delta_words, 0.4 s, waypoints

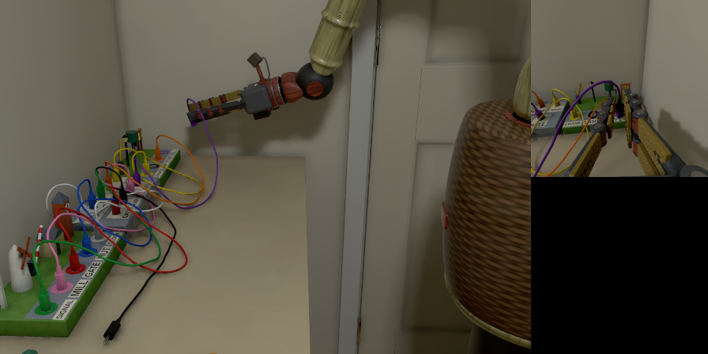R -159 302 1176, -95 28 14, 15 0 99, 13. Base. Camera 433, 0 36 93, 100 1 0

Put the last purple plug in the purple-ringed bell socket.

R left 75 down 35 away 31 tipaway 2 cw 1 tipleft 10 close 12 B500500500
